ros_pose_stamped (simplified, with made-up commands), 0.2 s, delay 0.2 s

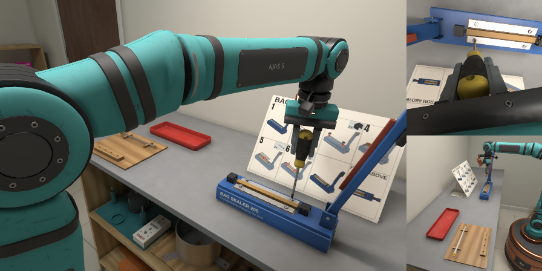R 569 -320 224, -1 0 -100, -6 100 0, 31. Base. Camera -42 -281 518, 85 32 -42, 36 -93 2
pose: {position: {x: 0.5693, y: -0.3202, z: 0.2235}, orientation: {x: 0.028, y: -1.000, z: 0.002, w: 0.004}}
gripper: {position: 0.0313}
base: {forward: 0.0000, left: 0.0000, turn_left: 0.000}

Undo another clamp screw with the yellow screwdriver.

pose: {position: {x: 0.5692, y: -0.3212, z: 0.2230}, orientation: {x: -0.469, y: -0.883, z: 0.001, w: 0.005}}
gripper: {position: 0.0004}
